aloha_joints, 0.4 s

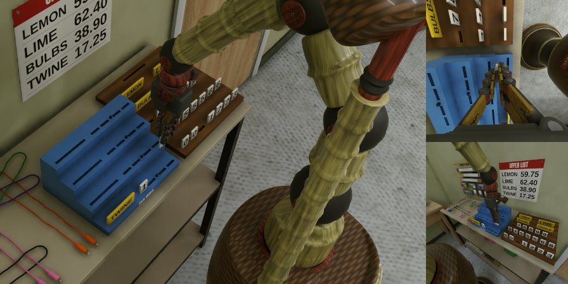R joints -5 1 33 112 -1 33 -97, 467 36 120, 1 -1 -100, -97 -22 -1, 5. Torso joints 262. Camera -227 766 1302, 39 -52 -76, -66 -73 17
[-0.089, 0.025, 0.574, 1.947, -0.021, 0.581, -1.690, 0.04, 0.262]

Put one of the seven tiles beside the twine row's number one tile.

[-0.251, 0.013, 0.635, 2.013, -0.011, 0.476, -1.537, 0.00, 0.261]
